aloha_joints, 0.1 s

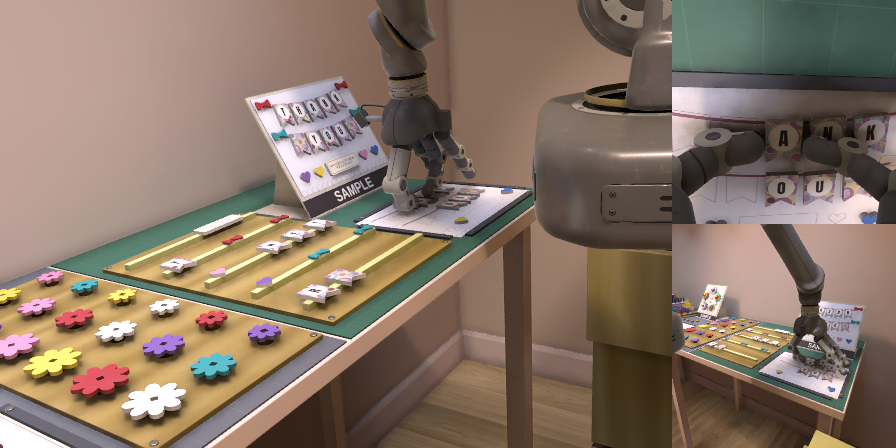R joints 21 42 -36 116 29 36 19, 357 -397 3, -3 -9 -100, -34 -94 9, 31, tips 0 -29 158, 30 120 161, 0 25 160, -30 121 160. Torso joints 715. Camera 151 700 321, 29 -91 -30, -96 -28 -9
[0.363, 0.728, -0.622, 2.021, 0.499, 0.621, 0.334, 0.20, 0.000, -0.029, 0.158, 0.030, 0.120, 0.161, 0.000, 0.025, 0.160, -0.030, 0.121, 0.160, 0.715]

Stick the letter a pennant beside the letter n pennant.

[0.357, 0.720, -0.629, 2.023, 0.490, 0.629, 0.336, 0.21, 0.000, -0.029, 0.158, 0.030, 0.120, 0.161, 0.000, 0.026, 0.160, -0.030, 0.121, 0.160, 0.715]
